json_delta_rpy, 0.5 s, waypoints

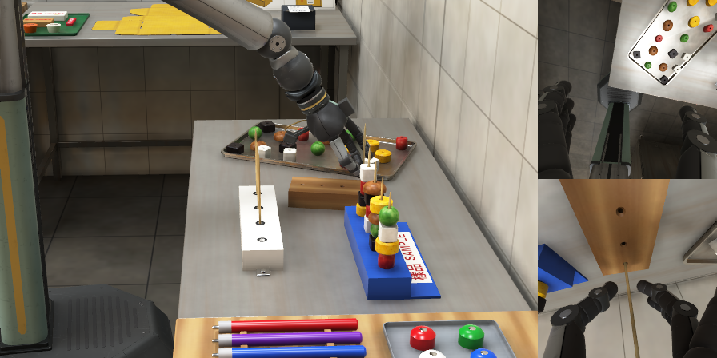R 605 -567 85, 55 -8 -83, 29 95 11, 23, tips 0 -21 145, 23 107 125, 0 19 147, -23 33 146. L 483 -54 404, 0 0 -100, 0 -100 0, 126, tips 0 76 145, 23 -74 147, 0 -74 147, -23 -74 147. Base. Camera 111 -2166 717, 18 91 -37, 98 -19 0

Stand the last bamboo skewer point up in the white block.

{"right": {"position": {"x": 8.1, "y": -0.6, "z": -14.6}, "rotation": {"roll": 0.1, "pitch": 0.1, "yaw": 0.1}, "thumb": {"thumb_x": 0.0, "thumb_y": 0.7, "thumb_z": -0.1}, "index": {"index_x": 0.0, "index_y": -0.7, "index_z": 0.8}, "middle": {"middle_x": 0.0, "middle_y": -0.3, "middle_z": 0.1}, "ring": {"ring_x": 0.0, "ring_y": 0.6, "ring_z": 0.5}}, "left": {"position": {"x": -0.4, "y": 0.0, "z": 0.3}}}
